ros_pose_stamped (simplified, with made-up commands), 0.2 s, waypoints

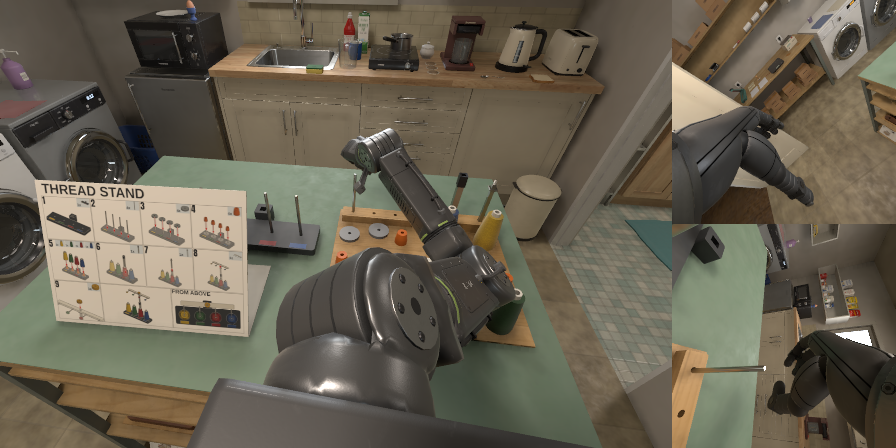R 127 -786 178, -19 -58 -79, 83 -52 18, 13, tips 14 21 90, 14 58 91, 5 36 62, -8 34 56, -18 33 50. L 446 158 469, 0 0 -100, -100 0 0, 81, tips 13 10 103, 18 -89 104, 3 -90 105, -11 -90 102, -24 -88 86. Base. Head -80 42. Camera 65 -84 615, 13 -73 -67, -98 -17 0
right_pose: {position: {x: 0.1268, y: -0.7861, z: 0.1783}, orientation: {x: 0.842, y: 0.433, z: -0.231, w: 0.226}}
right_gripper: {position: 0.0130}
right_thumb: {thumb_x: 0.0140, thumb_y: 0.0215, thumb_z: 0.0901}
right_index: {index_x: 0.0145, index_y: 0.0578, index_z: 0.0914}
right_middle: {middle_x: 0.0053, middle_y: 0.0364, middle_z: 0.0620}
right_ring: {ring_x: -0.0080, ring_y: 0.0335, ring_z: 0.0557}
right_little: {little_x: -0.0178, little_y: 0.0328, little_z: 0.0498}
left_pose: {position: {x: 0.4460, y: 0.1577, z: 0.4687}, orientation: {x: -0.707, y: 0.707, z: 0.000, w: 0.000}}
left_gripper: {position: 0.0806}
left_thumb: {thumb_x: 0.0127, thumb_y: 0.0103, thumb_z: 0.1033}
left_index: {index_x: 0.0177, index_y: -0.0890, index_z: 0.1043}
left_middle: {middle_x: 0.0033, middle_y: -0.0895, middle_z: 0.1052}
left_ring: {ring_x: -0.0105, ring_y: -0.0901, ring_z: 0.1021}
left_little: {little_x: -0.0237, little_y: -0.0879, little_z: 0.0857}
base: {forward: 0.0000, left: 0.0000, turn_left: 0.000}
head: {pan: -1.397, tilt: 0.734}

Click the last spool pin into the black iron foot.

right_pose: {position: {x: 0.1194, y: -0.7960, z: 0.1578}, orientation: {x: 0.877, y: 0.421, z: -0.147, w: 0.177}}
right_gripper: {position: 0.0132}
right_thumb: {thumb_x: 0.0140, thumb_y: 0.0214, thumb_z: 0.0901}
right_index: {index_x: 0.0141, index_y: 0.0578, index_z: 0.0914}
right_middle: {middle_x: 0.0053, middle_y: 0.0364, middle_z: 0.0621}
right_little: {little_x: -0.0177, little_y: 0.0328, little_z: 0.0498}
left_pose: {position: {x: 0.4460, y: 0.1574, z: 0.4687}, orientation: {x: -0.708, y: 0.707, z: 0.000, w: 0.000}}
